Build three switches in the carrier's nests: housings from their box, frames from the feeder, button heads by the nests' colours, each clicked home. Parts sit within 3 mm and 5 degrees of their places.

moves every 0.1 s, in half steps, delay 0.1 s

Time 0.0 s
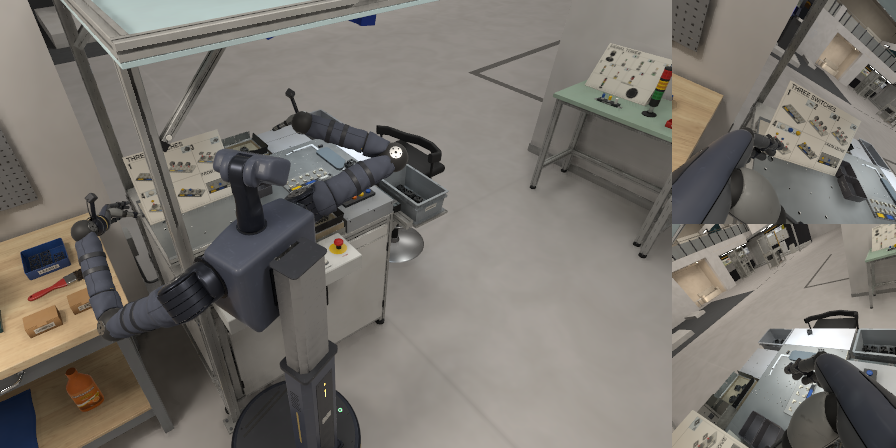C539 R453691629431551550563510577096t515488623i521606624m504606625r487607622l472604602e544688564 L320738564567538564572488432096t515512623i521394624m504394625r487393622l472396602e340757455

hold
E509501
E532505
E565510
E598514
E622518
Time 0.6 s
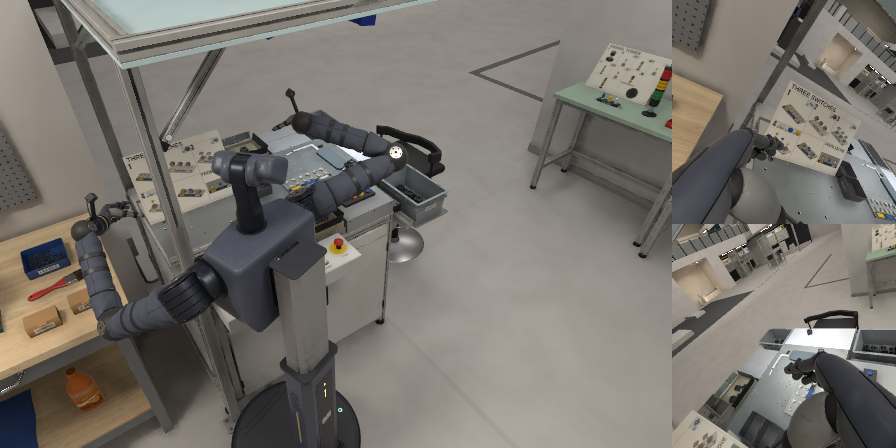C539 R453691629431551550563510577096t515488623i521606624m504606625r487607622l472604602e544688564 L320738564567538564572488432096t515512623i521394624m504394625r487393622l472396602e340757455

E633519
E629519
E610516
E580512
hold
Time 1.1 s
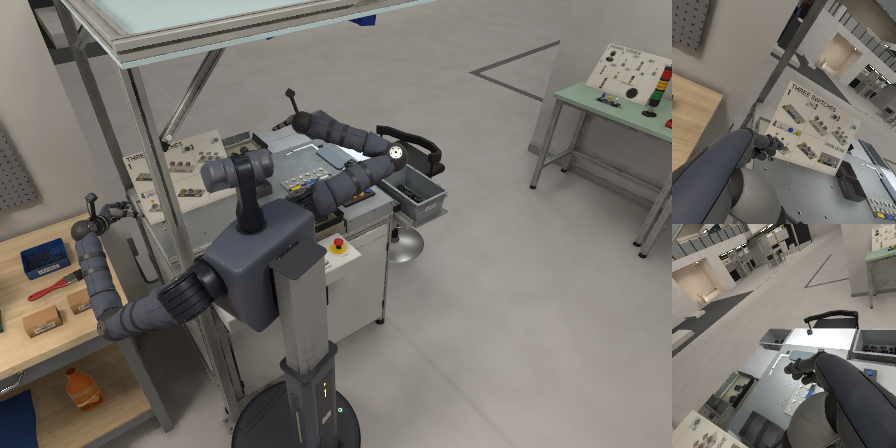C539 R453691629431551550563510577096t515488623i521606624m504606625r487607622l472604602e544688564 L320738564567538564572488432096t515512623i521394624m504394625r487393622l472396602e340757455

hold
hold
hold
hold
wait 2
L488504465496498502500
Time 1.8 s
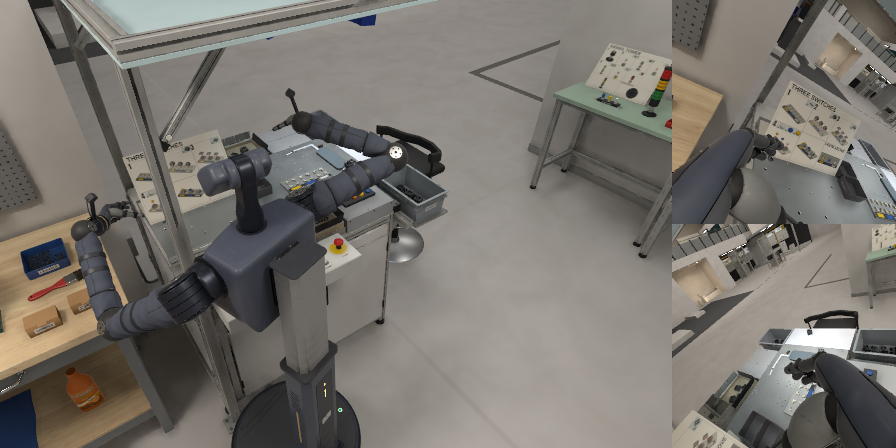C539 R453691629431551550563510577096t515488623i521606624m504606625r487607622l472604602e544688564 L320738564567538564572488432096t515512623i521394624m504394625r487393622l472396602e340757455

L477506428494494505500
L469508405493492507500
L469508398490492508500
L475508395490492508500
L488508394490492508500
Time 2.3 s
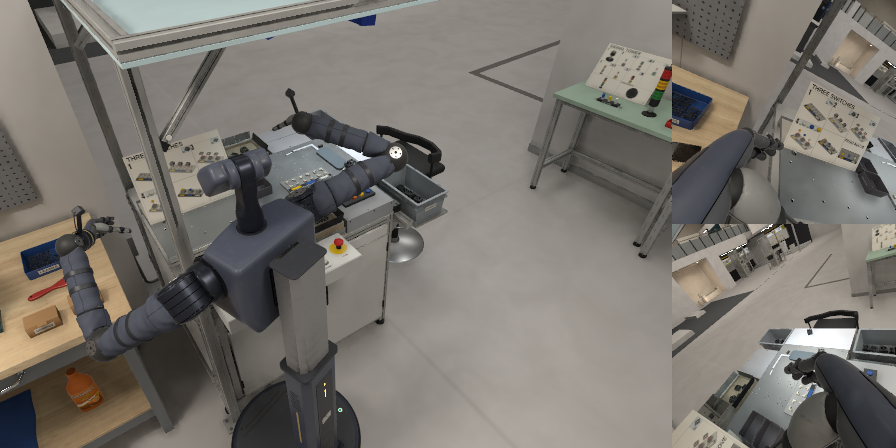C539 R453691629430551550563510577096t515488623i521606624m504606625r487607622l472604602e544688564 L313740542560546565577488438096t515512623i521394624m504394625r487393622l472396602e338758439

L505508394490492508500
L521506393490492508500
L530506394490492508500
L533506394490494508500
L533506396490494508500
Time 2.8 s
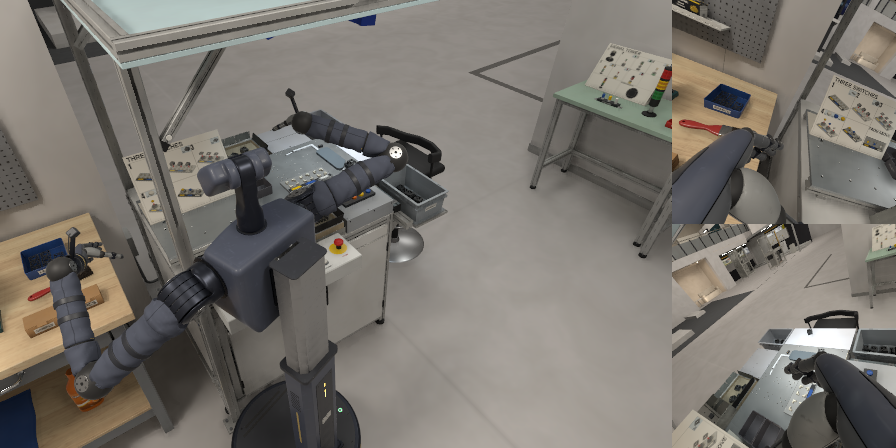C539 R453691629430551550563510577096t515488623i521606624m504606625r487607622l472604602e544688564 L317742513550557565583489446096t515512623i521394624m504394625r487393622l472396602e343757411

L533506396490492508500
L535506398488492506500e563480403
L535506398488494506500e571498425
L532506398490494508500
L531506402491494506500
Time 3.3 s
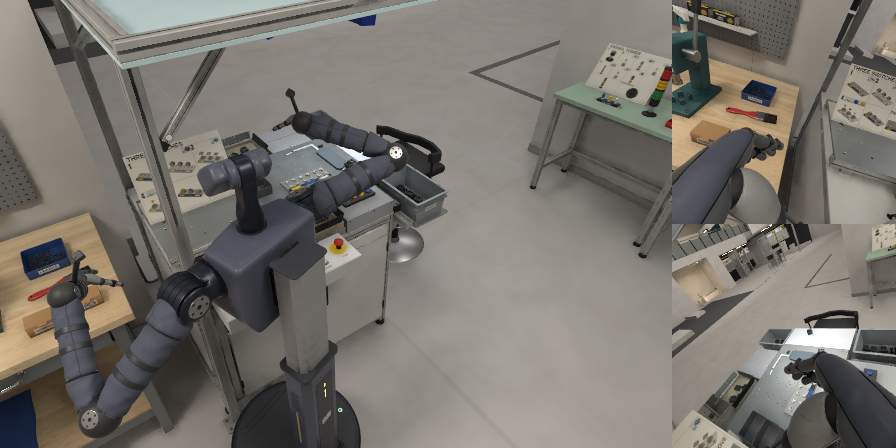C539 R453691629430551550563510577096t515488623i521606624m504606625r487607622l472604602e544688564 L325744484540567563588490454096t515512623i521394624m504394625r487393622l472396602e359753384

L527506419492494504500
L519504440493496503500
L508502467
hold
hold
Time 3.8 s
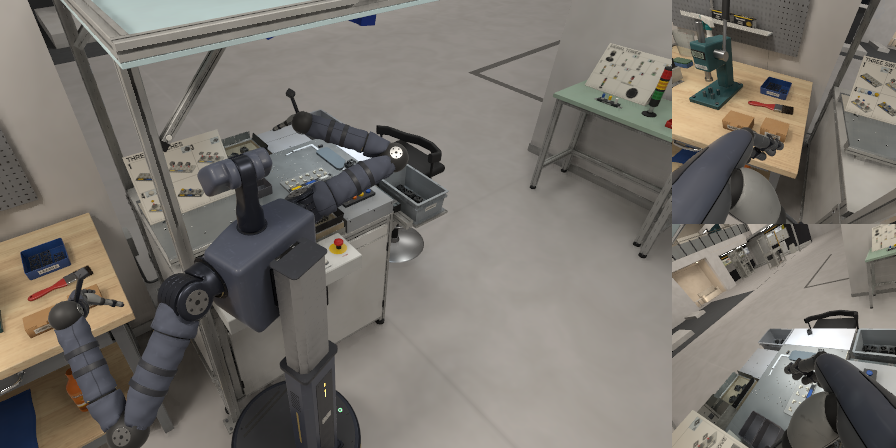C539 R453691629430551550563510577096t515488623i521606624m504606625r487607622l472604602e544688564 L331745468535571561590491458096t515512623i521394624m504394625r487393622l472396602e375759378

hold
hold
B494500497
B485500492
B474500486
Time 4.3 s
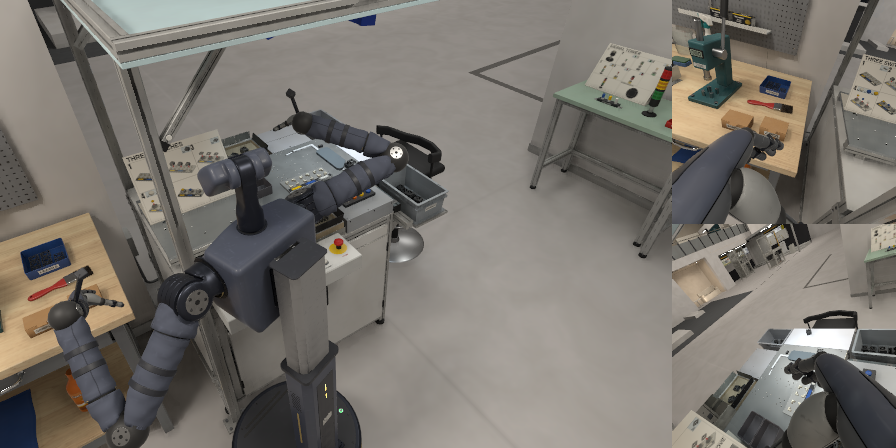C539 R455691629431552551564510576096t515488623i521606624m504606625r487607622l472604602e545688563 L331746468536571560590491457096t515512623i521394624m504394625r487393622l472396602e376759378

B463501480
B454501475
R509496494 B447501473
B441502470
L500500500 B437502466
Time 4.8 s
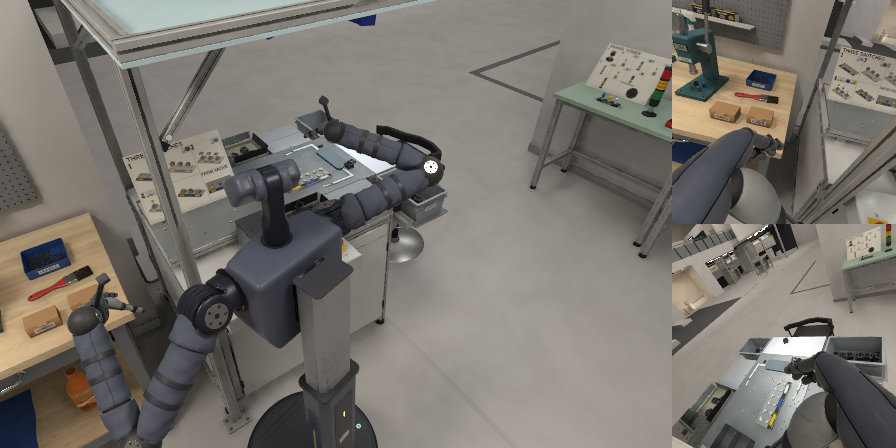C539 R487691613435551556570510571096t515488623i521606624m504606625r487607622l472604602e568688542 L350745463541571557586491450096t515512623i521394624m504394625r487393622l472396602e385759371

B435502466
B434502467
R501500498 B436502467
B439502469
B444502471
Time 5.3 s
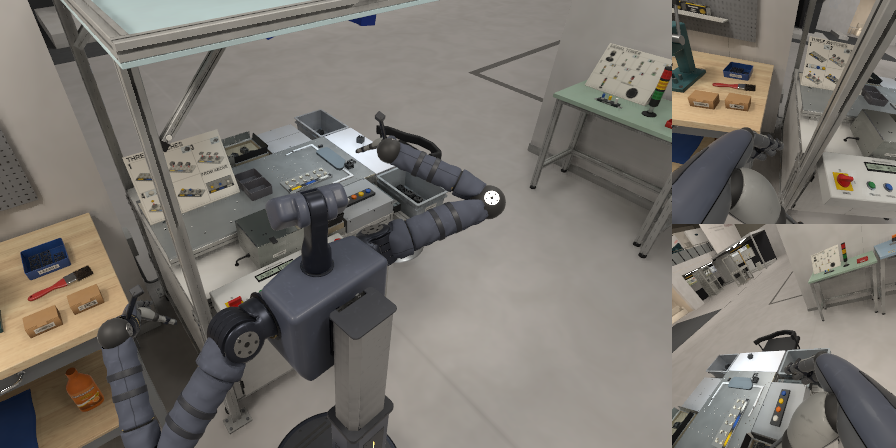C539 R533691583443551564579510561096t515488623i521606624m504606625r487607622l472604602e603688504 L377745454548571551579491439096t515512623i521394624m504394625r487393622l472396602e399759358

B452501475
L497502501 B460501480
B469501485
R494502506 L495502503 B480501490
B491500496
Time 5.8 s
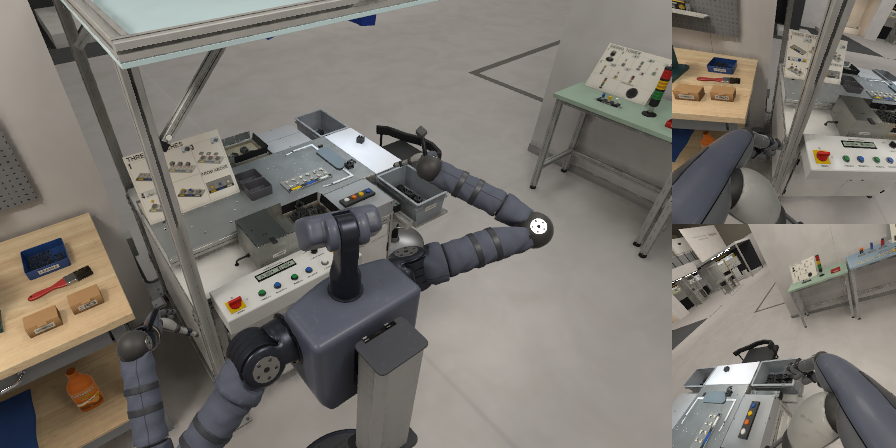C539 R559691562449551569583510554096t515488623i521606624m504606625r487607622l472604602e625688474 L394745445552571547573491432096t515512623i521394624m504394625r487393622l472396602e408759347

B499500497
B502500491
B503500483
B504500475
R505498495 L504498499 B504500468
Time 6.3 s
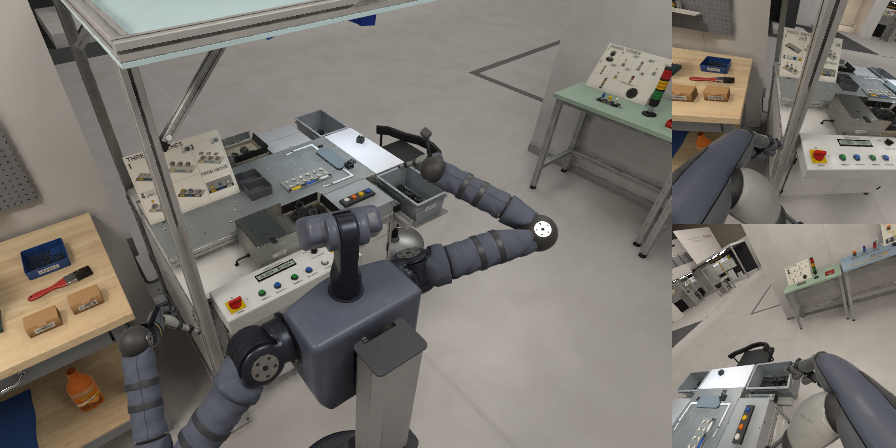C539 R564691561451552571585510551096t515488623i521606624m504606625r487607622l472604602e627688470 L394746450554571545571491430096t515512623i521394624m504394625r487393622l472396602e408759349

B505500461
B506500455
B508500450
R502500500 B508500444
B509500438
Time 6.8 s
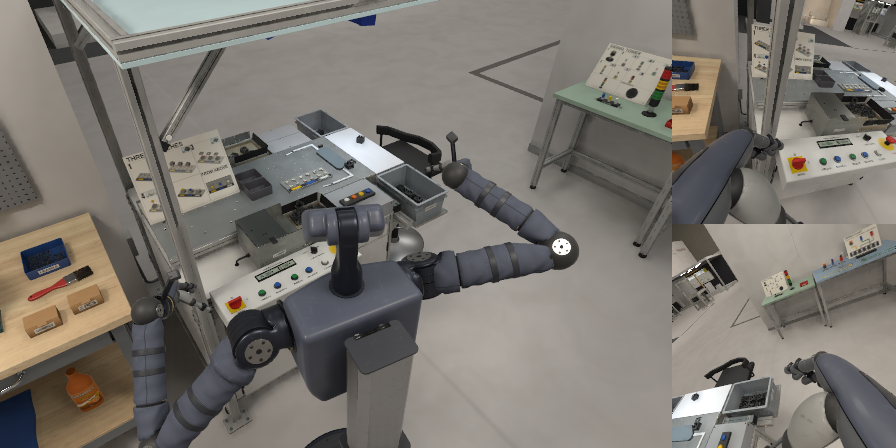C539 R586691553463551578592510537096t515488623i521606624m504606625r487607622l472604602e633688454 L400745471561571536558491419096t515512623i521394624m504394625r487393622l472396602e398759368

L502500500 B510500434
B510500430
L500500502 B510500425
B511499422
B512499419
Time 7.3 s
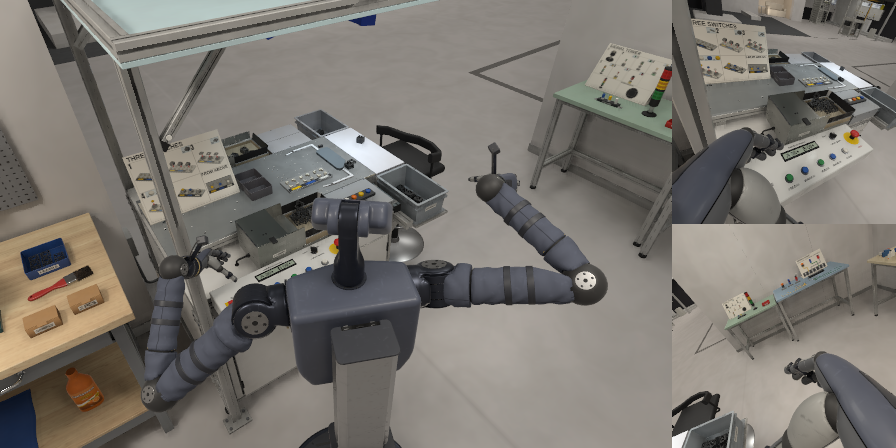C539 R618691533485551584599510511096t515488623i521606624m504606625r487607622l472604602e637688426 L418746503568571519535491407096t515512623i521394624m504394625r487393622l472396602e388759403

B512499417
B512499416
B512499416
R501500497 B512499415
B512499416
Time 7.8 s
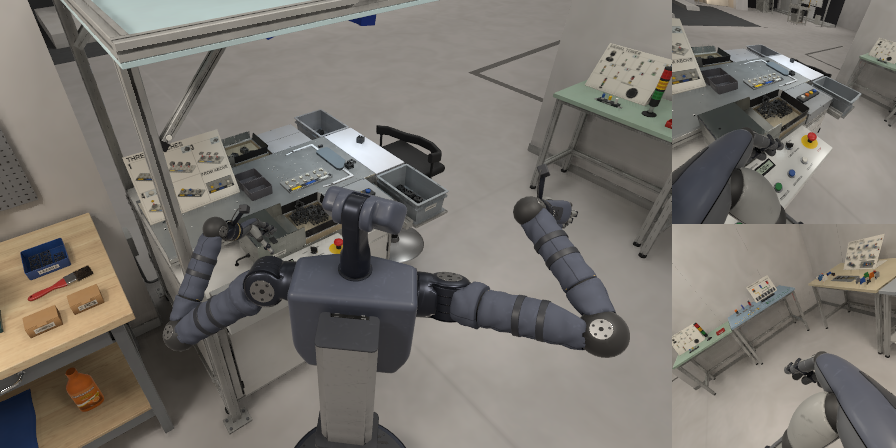C539 R647691500512551585597510480096t515488623i521606624m504606625r487607622l472604602e633688392 L448746533570571497505491401096t515512623i521394624m504394625r487393622l472396602e388759447

B512499417
B512499420
B511499422
B511499426
B510499430
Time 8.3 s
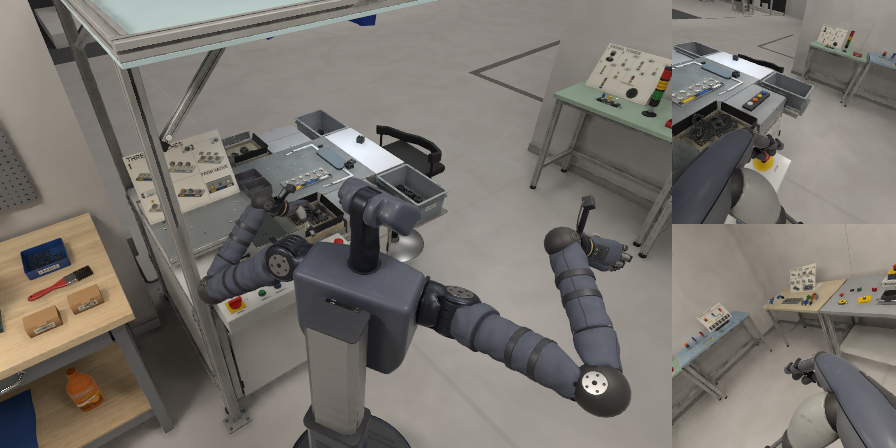C539 R665691460537551577587510452096t515488623i521606624m504606625r487607622l472604602e618688362 L485746553566571476474491404096t515512623i521394624m504394625r487393622l472396602e402759489

R500500500 B509500435
R499500502 B509500439
B508500445
B507500450
B506500457
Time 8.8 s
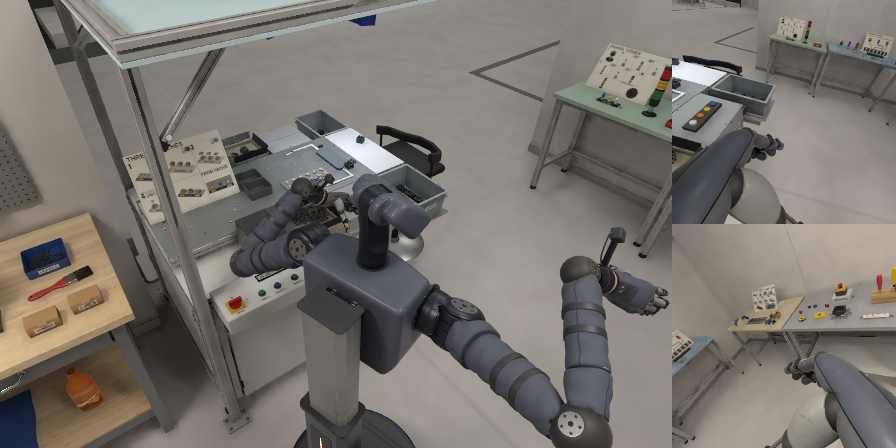C539 R670691428554551567573510433096t515488623i521606624m504606625r487607622l472604602e601688342 L516746559559571461453491412096t515512623i521394624m504394625r487393622l472396602e422759517

B506500463
R500500500 L498500499 B505500471
R501500503 B503500478
L497500501 B502500485
R499498502 B501500492
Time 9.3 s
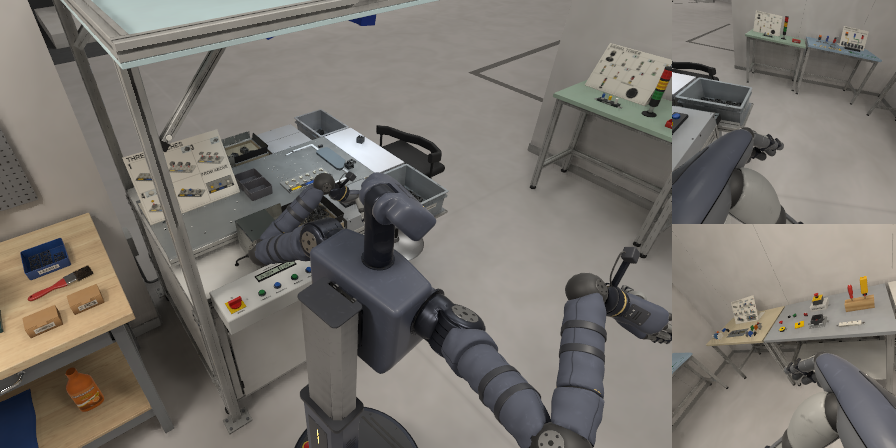C539 R670691411561552560565510425096t515488623i521606624m504606625r487607622l472604602e590688333 L532746560554571454443491418096t515512623i521394624m504394625r487393622l472396602e435759530

B502500500
B505500508
B509500516
B514500523
L501502503 B519501530
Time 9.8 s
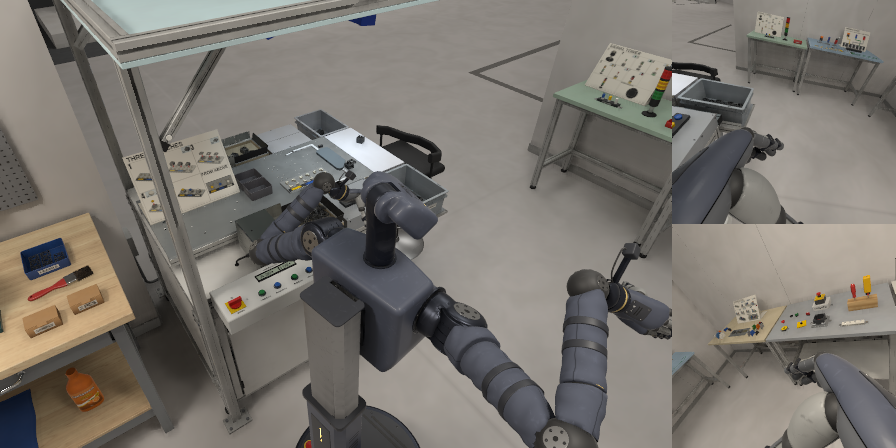C539 R672691416560551561567510426096t515488623i521606624m504606625r487607622l472604602e593688336 L531745562555571456445491417096t515512623i521394624m504394625r487393622l472396602e436759531

R502500505 B524501538
B528501544
L501500503 B532501549
L499500502 B535502556
B539502563
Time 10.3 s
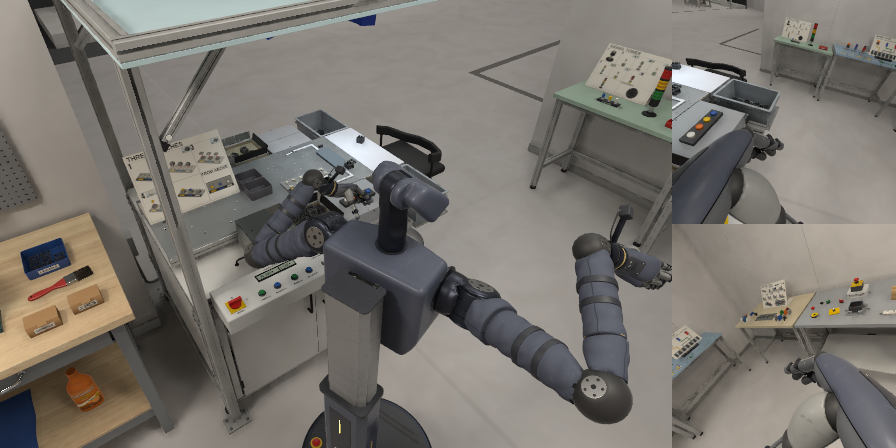C539 R684691454549551570578510438096t515488623i521606624m504606625r487607622l472604602e617688359 L520745574561571465459491409096t515512623i521394624m504394625r487393622l472396602e432759528

R499500504 B542503567
B545503571
B547503574
L497500503 B549504577
L496500501500498500500 B550504580
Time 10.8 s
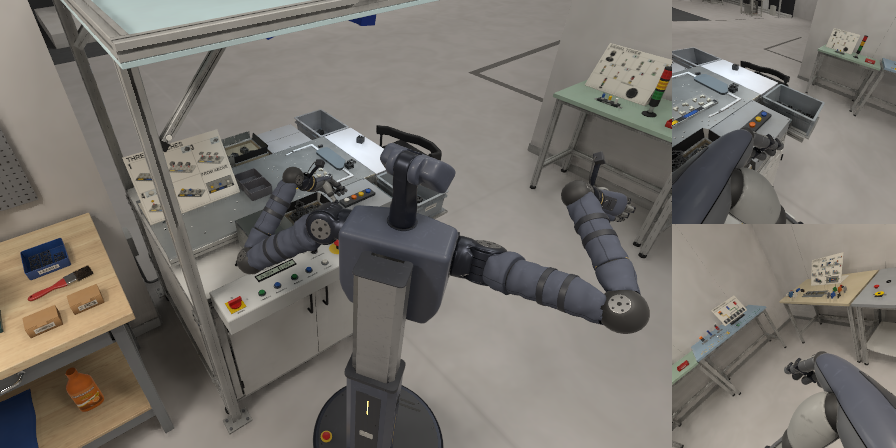C539 R689691518528551581592510461096t515488623i521606624m504606625r487607622l472604602e650688407 L499745589568571483485491402096t515512623i521394624m504394625r487393622l472396602e427759521

R497500502 B551504580
L498502501500500500500 B551504580
B551504582
B550504581
B549504579
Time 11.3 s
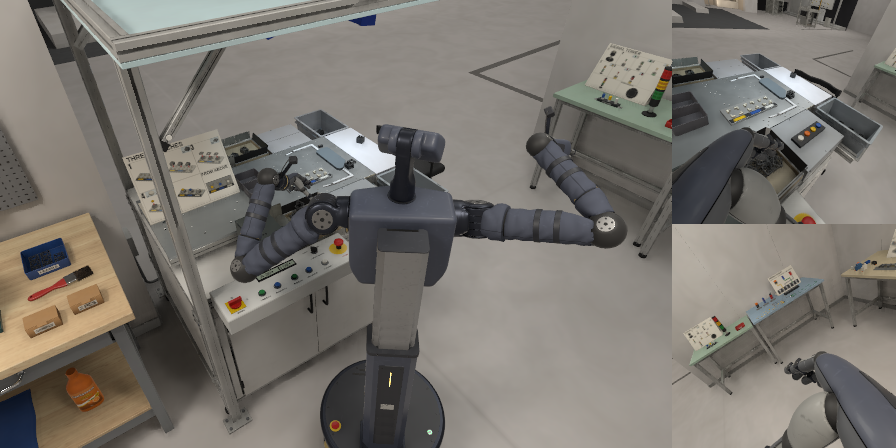C539 R673691591502551586599510492096t515488623i521606624m504606625r487607622l472604602e670688472 L471745599570571506517491402096t515512623i521394624m504394625r487393622l472396602e423759512

B548504576
B546504572
B544504568
B541503563
B537503558
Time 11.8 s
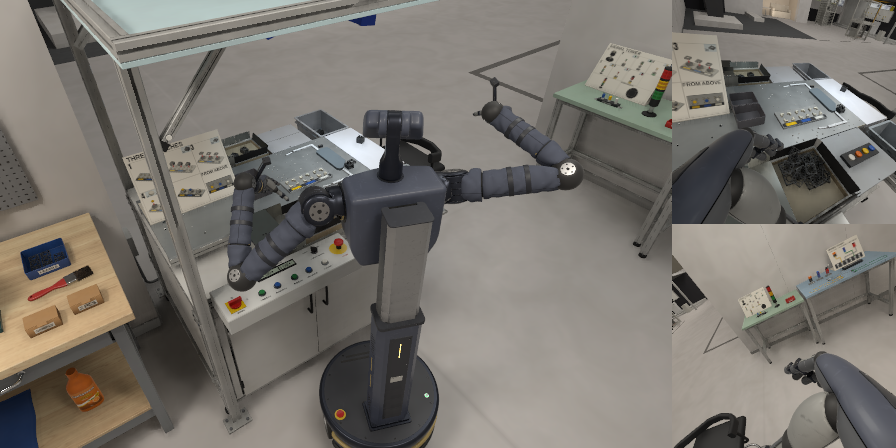C539 R640691649477552583597510520096t515488623i521606624m504606625r487607622l472604602e671688536 L443746600566571525544491411096t515512623i521394624m504394625r487393622l472396602e422759502

B533503553
B530502546
R502498496 L502498498 B526502538
B521502532
B517501525
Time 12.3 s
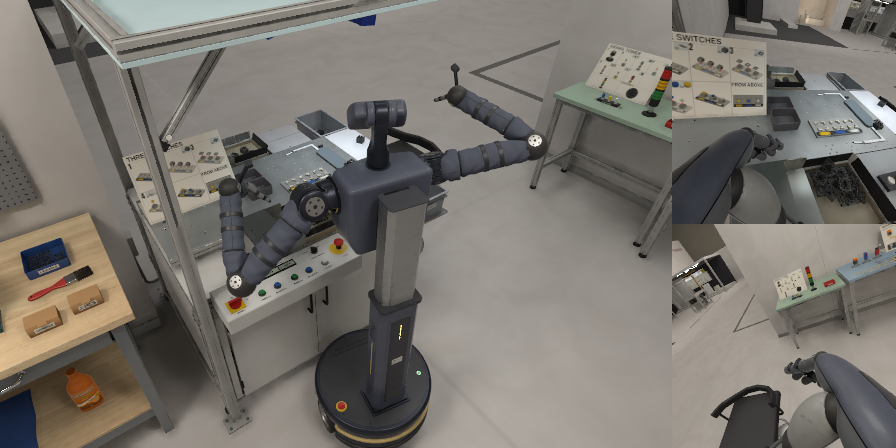C539 R609691682462552577592510538096t515488623i521606624m504606625r487607622l472604602e660688579 L425746596560571537560491421096t515512623i521394624m504394625r487393622l472396602e423759496

R503498494 B512501516
R505498495 L502498500 B507501510
hold
hold
hold
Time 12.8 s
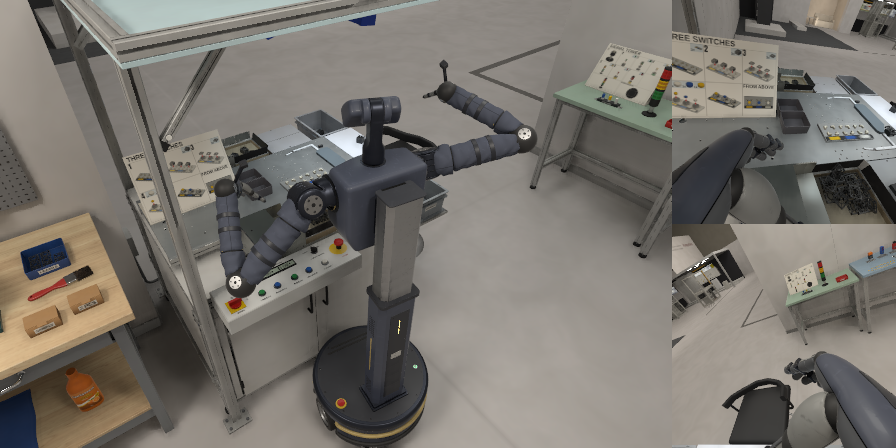C539 R601691688459552575590510542096t515488623i521606624m504606625r487607622l472604602e655688590 L421745596558571540563491423096t515512623i521394624m504394625r487393622l472396602e423759495

hold
L500502500
hold
hold
hold
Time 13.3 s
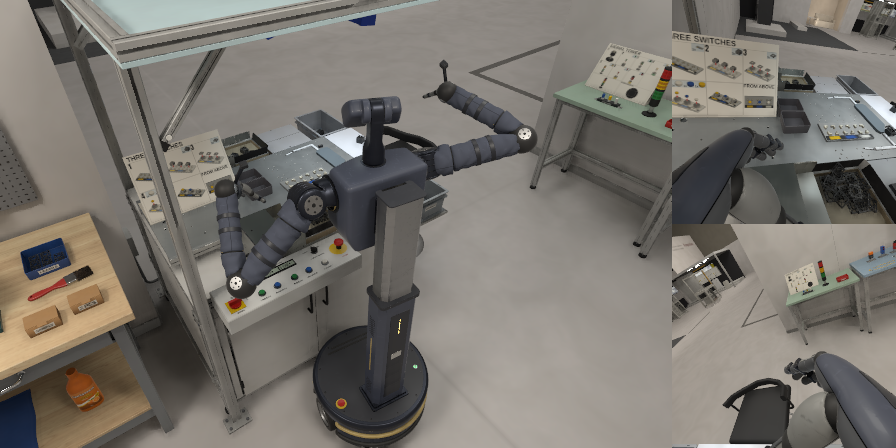C539 R601691688459551575590510542096t515488623i521606624m504606625r487607622l472604602e655688591 L421746595558571540564491424096t515512623i521394624m504394625r487393622l472396602e423759495

B500500502
B502500511
B505500525
R495500503 B506500532
L496502501 B505500526
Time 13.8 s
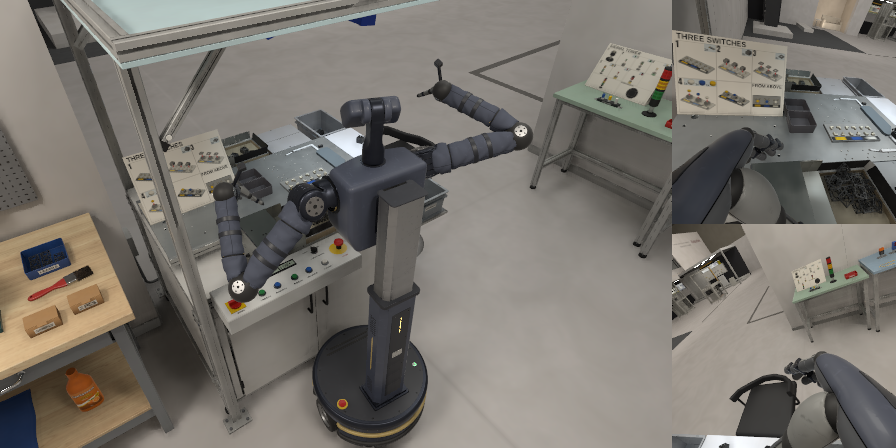C539 R593691693455551573587510547096t515488623i521606624m504606625r487607622l472604602e653688596 L418745590555571543568491427096t515512623i521394624m504394625r487393622l472396602e425759491

hold
R505500495
hold
L504498499
hold
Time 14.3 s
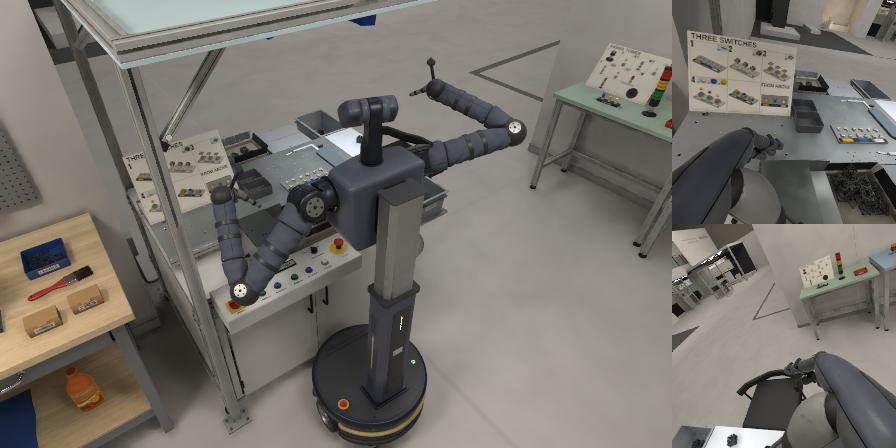C539 R588691695453551572586510550096t515488623i521606624m504606625r487607622l472604602e650688603 L417745587554571545570491429096t515512623i521394624m504394625r487393622l472396602e427759488

hold
hold
hold
hold
Rm500498500
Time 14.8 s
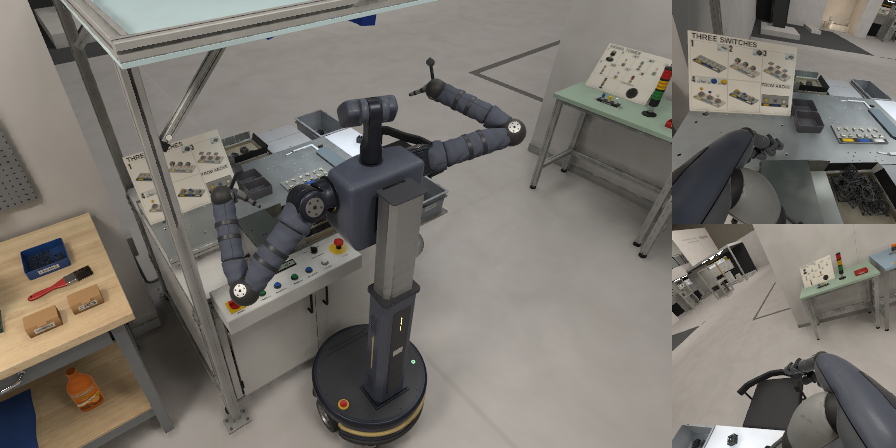C539 R587691695452551571586510550096t515488623i521606624m504606625r487607622l472604602e650688603 L416745587554571545570491429096t515512623i521394624m504394625r487393622l472396602e427759488

Ri498500500m500481499r500489501l500498501
Ri496500500m500456485r500458494l502476507
Ri495500500m502444462r502436467l506446496
Rm502458456r503448447l507438468
Ri498500500m502481468r502475456l504461454
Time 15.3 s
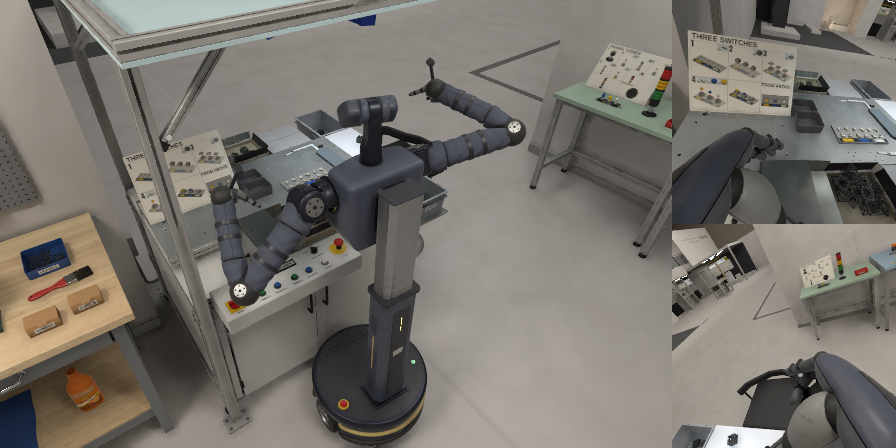C539 R587691695452551571586510550076t515488623i517605624m505553600r488551604l476564606e650688603 L416746587554571545570491429096t515512623i521394624m504394625r487393622l472396602e427759487

Rl502488463
Rm500499494l500501483
Rm500500495r500501495l501501494
R498500500r501500498l500500498
R493500502499496496500r500500498
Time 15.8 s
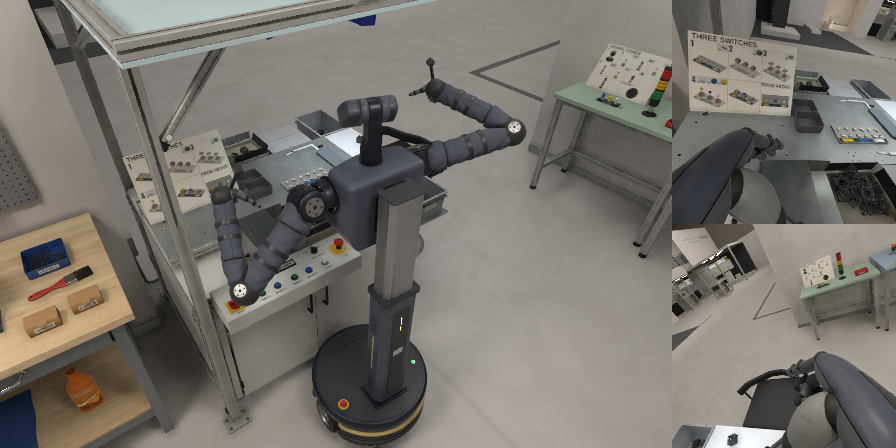C539 R587691695452551571586510550072t515488623i516605624m506543575r490539568l479539560e650688603 L416746587554571545570491429096t515512623i521394624m504394625r487393622l472396602e427759487

R482502506498490491500r500500499
R470504511497484487500r500501498
R459508514498478483500
R449510514497472479500
R440514516496468474500
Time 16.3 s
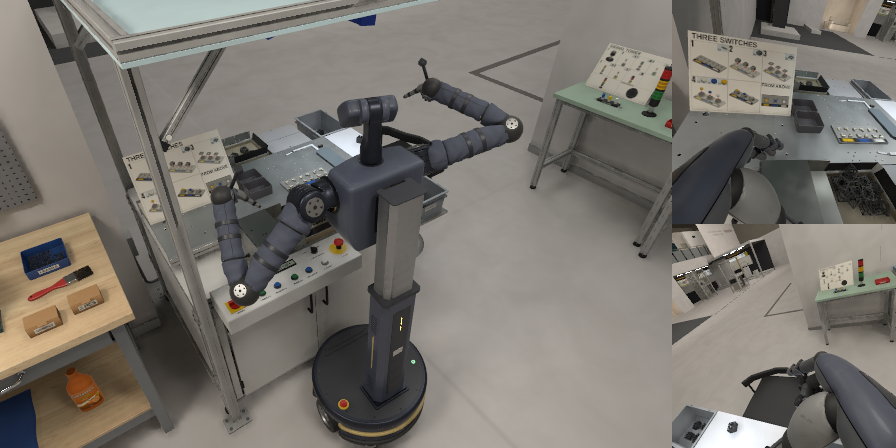C539 R580693698449558563579501562072t515488623i516606624m506543574r490540566l478539560e649688608 L416746587554571545570491429096t515512623i521394624m504394625r487393622l472396602e427759488

R432518516497462470500
R428522515497458470500
R424526514498454468500e479534575
R424532514500450469500
R427538512502450469500
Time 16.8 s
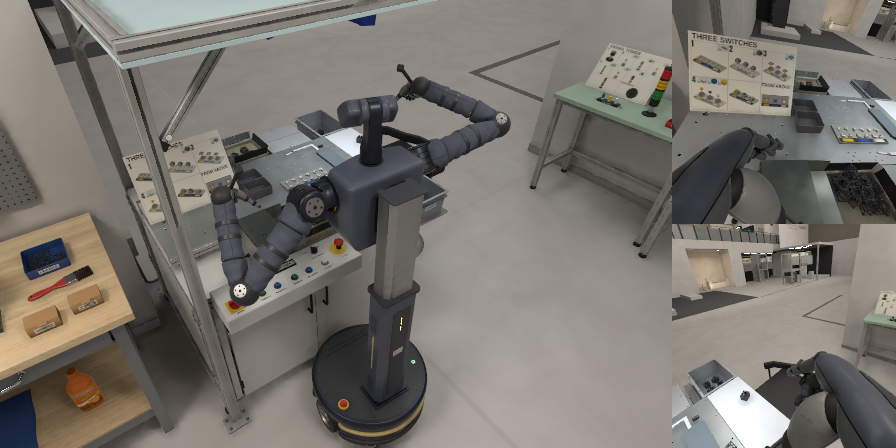C539 R560699700448575541547485587072t515488623i516606624m506543574r490540566l478539560e644693626 L416746587554571545570491429096t515512623i521394624m504394625r487393622l472396602e427759488

R432542509503450472500
R438548509503448474500
R450550510506450477500e470578546 Le500500498
R462556511507452479500e471588532
R476564514509456482500e470600521
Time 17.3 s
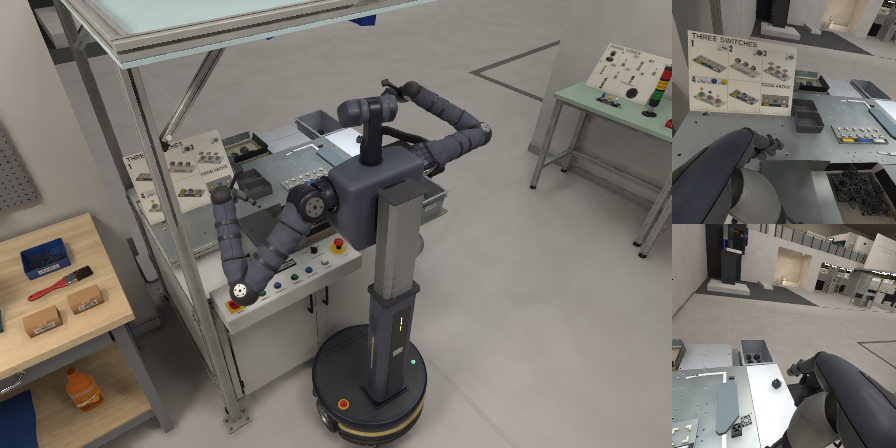C539 R544713702455587520497476597072t515488623i516606624m506543574r490540566l478539560e636712643 L416746587554571545570491429096t515512623i521394624m504394625r487393622l472396602e427759487

R490566516510462484500e469608509
R504574517510466486500e471610493
R518582519510472486500e475608475
R533590517510476486500e477604461
R546594514509482488500e480598447
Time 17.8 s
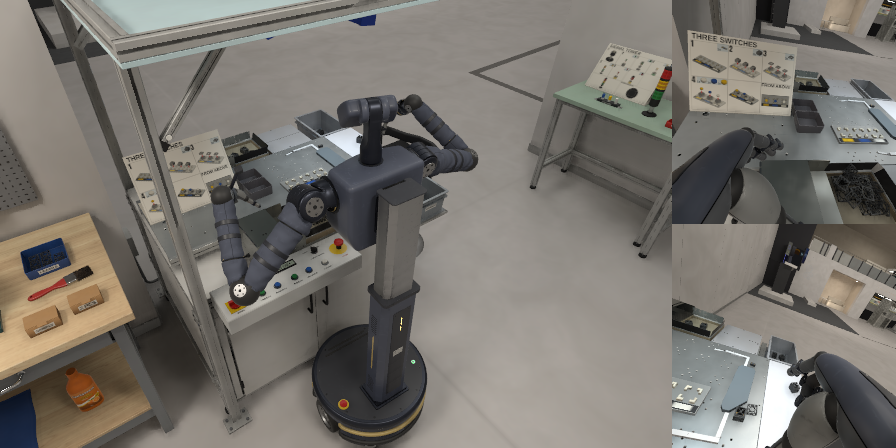C539 R545733707462591514462471588072t515488623i516606624m506543574r490540566l478539560e628740644 L416745587554571545570491429096t515512623i521394624m504394625r487393622l472396602e427759487

R558598509509486488500e481590437
R565600504508490485500e485578430
R571602498506492483500e488564427
R575600490504496483500e490554425
R575594482502498484500e490546427
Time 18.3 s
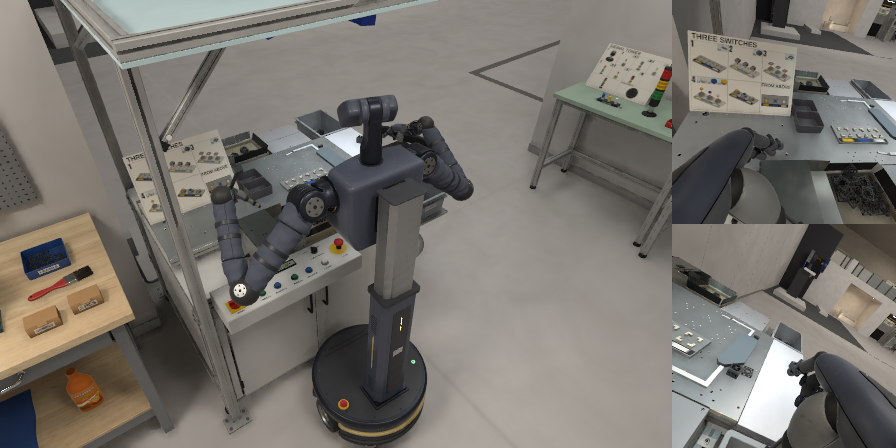C539 R563761708472595516449471581072t515488623i516606624m506543574r490540566l478539560e623764626 L416745587554571545570491429096t515512623i521394624m504394625r487393622l472396602e427759487

R572584477502498484500e491536432
R568574476502498486500e494526436
R560564476499500487500e496520445
R549552478499500487500e495514455
R540540481499500489500e496510466
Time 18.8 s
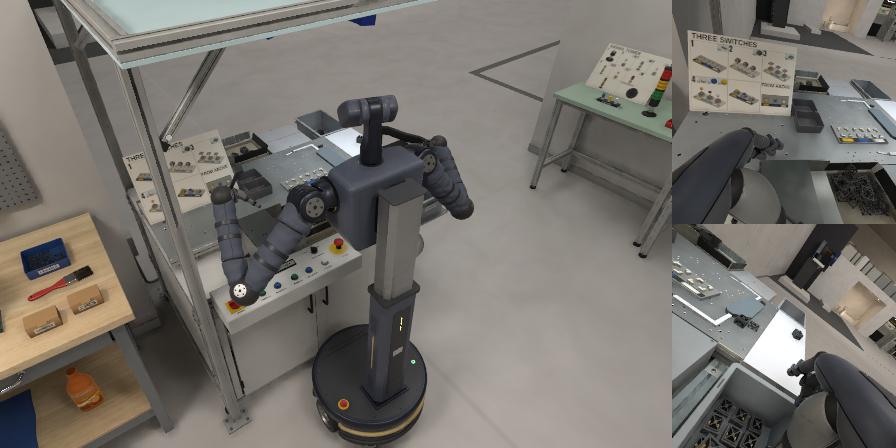C539 R581782702484597517445477580072t515488623i516606624m506543574r490540566l478539560e621773607 L416746587554571545570491429096t515512623i521394624m504394625r487393622l472396602e427759487

R526526486
R512512493
R503504497500500498500
hold
hold
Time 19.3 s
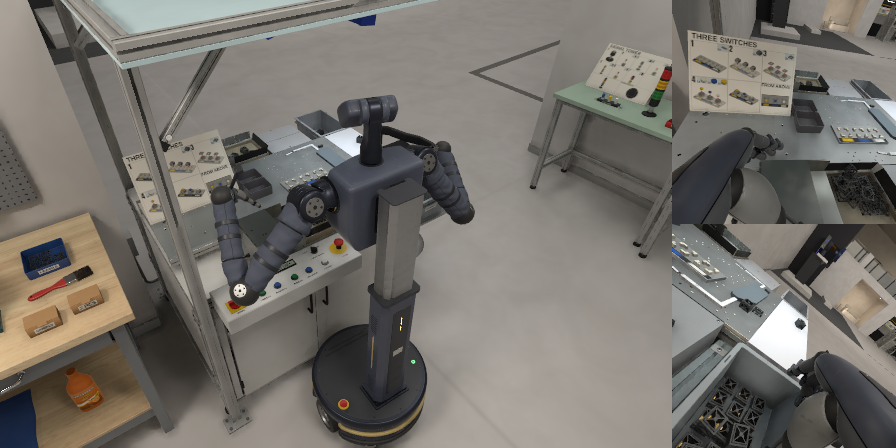C539 R586787700488598517444479580072t515488623i516606624m506543574r490540566l478539560e621775602 L416745587554571545570491429096t515512623i521394624m504394625r487393622l472396602e427759487

R490512499494506499500t500502501i500498501
R480524497491512496500t500510501i500490501
R474530495489514495500t500512501i500489501
R474530495489514495500t500513501i500487501
R476528496491514496500i499487500
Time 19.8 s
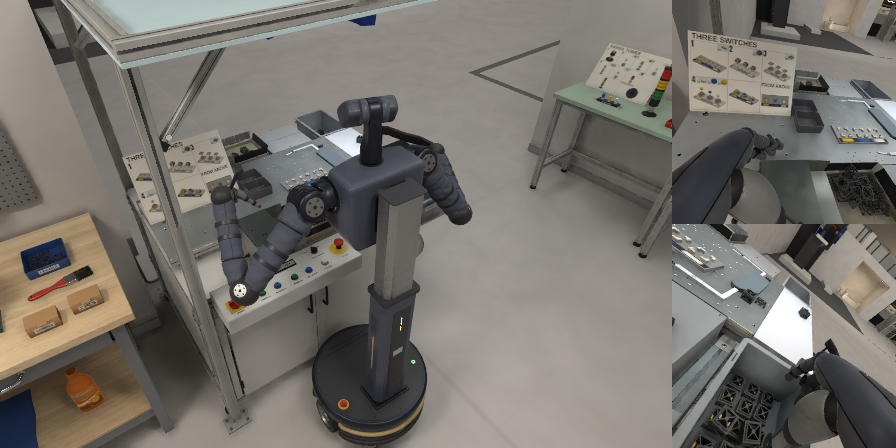C539 R582792699492599511450486586058t515496624i516595625m506543574r490540566l478539560e619776602 L416746587554571545570491429096t515512623i521394624m504394625r487393622l472396602e427759487

R476530496491512496500i499487500
R476532496489512495500t500503498i500489500
R478532496491512496500t500508499i500495500
R483534496493510496500t500510500i500495500
R486536497494508499500t500511500i500496500
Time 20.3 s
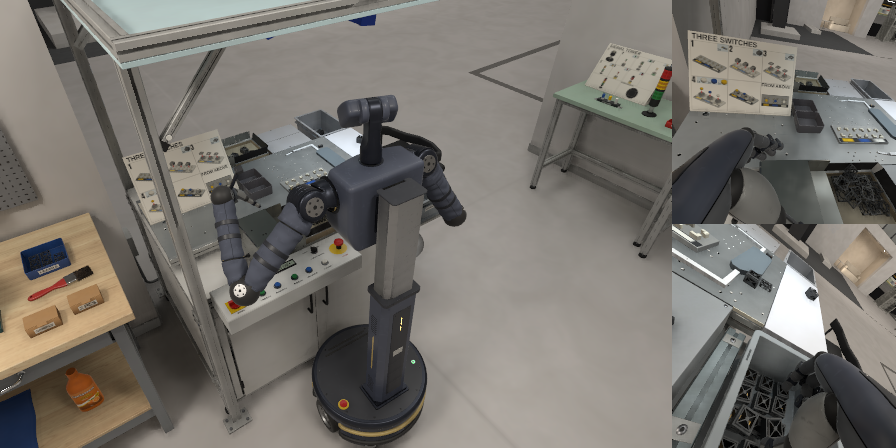C539 R576801697497600503461496592038t515508624i515579625m506543574r490540566l478539560e614779604 L416746587554571545570491429096t515512623i521394624m504394625r487393622l472396602e427759487

R490536498496504499500t500503500i501494499l501500499
R494538499498502500500t501515498i502482497m500500498r500500497l501500498
R500538500t500503500i499500500m500500501r499500500l501500500
R500536500t500512498i500491498m500500499r500500499l500500499
R500520500t499496501i499509502m500500501r500500501l500500501
